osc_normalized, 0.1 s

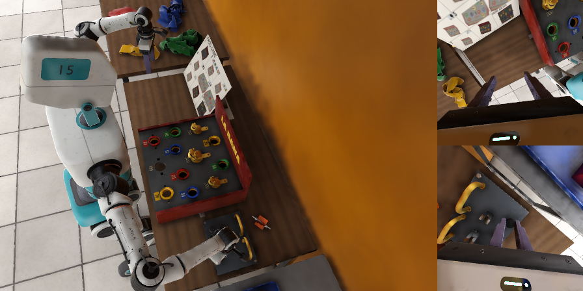R 343 -528 48, 0 0 -100, -94 -35 0, 25. L 400 370 328, 0 0 -100, -50 -87 0, 80. Base. Camera 103 -796 1400, 30 47 -83, 89 -45 6

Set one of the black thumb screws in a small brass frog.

[0.000, 0.000, 0.019, 0.000, 0.000, 0.000, 1.00, 0.000, 0.000, 0.000, 0.000, 0.000, 0.000, -0.25, 0.000, 0.000, 0.000]
